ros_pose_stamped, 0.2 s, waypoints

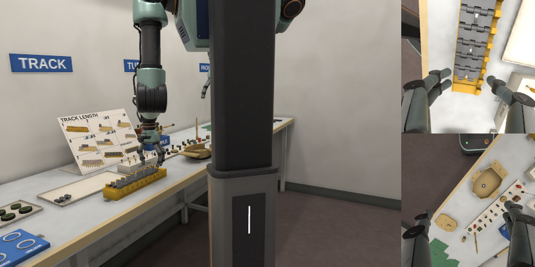R 608 -127 338, 0 0 -100, 0 100 0, 126, tips 0 -75 146, 12 74 147, -12 74 147. L 314 256 78, -3 0 -100, 62 79 -2, 65, tips 0 43 146, 12 -39 147, -12 -38 147. Base. Camera -903 309 441, 96 -22 -20, -23 -97 -3
right_pose: {position: {x: 0.6082, y: -0.1272, z: 0.3376}, orientation: {x: 0.000, y: -1.000, z: 0.000, w: 0.001}}
right_gripper: {position: 0.1261}
right_thumb: {thumb_x: 0.0000, thumb_y: -0.0749, thumb_z: 0.1456}
right_index: {index_x: 0.0115, index_y: 0.0736, index_z: 0.1467}
right_middle: {middle_x: -0.0115, middle_y: 0.0736, middle_z: 0.1467}
left_pose: {position: {x: 0.3141, y: 0.2558, z: 0.0775}, orientation: {x: -0.326, y: -0.945, z: 0.004, w: 0.016}}
left_gripper: {position: 0.0646}
left_thumb: {thumb_x: 0.0000, thumb_y: 0.0432, thumb_z: 0.1457}
left_index: {index_x: 0.0115, index_y: -0.0387, index_z: 0.1468}
left_middle: {middle_x: -0.0115, middle_y: -0.0382, middle_z: 0.1465}
base: {forward: 0.0000, left: 0.0000, turn_left: 0.000}

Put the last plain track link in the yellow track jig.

right_pose: {position: {x: 0.6080, y: -0.1268, z: 0.3380}, orientation: {x: 0.000, y: -1.000, z: 0.000, w: 0.001}}
left_pose: {position: {x: 0.3023, y: 0.2813, z: 0.0907}, orientation: {x: -0.144, y: -0.990, z: 0.001, w: 0.014}}
left_gripper: {position: 0.0616}
left_thumb: {thumb_x: 0.0000, thumb_y: 0.0402, thumb_z: 0.1457}
left_index: {index_x: 0.0115, index_y: -0.0384, index_z: 0.1468}
left_middle: {middle_x: -0.0115, middle_y: -0.0382, middle_z: 0.1466}
base: {forward: 0.0000, left: 0.0001, turn_left: -0.001}
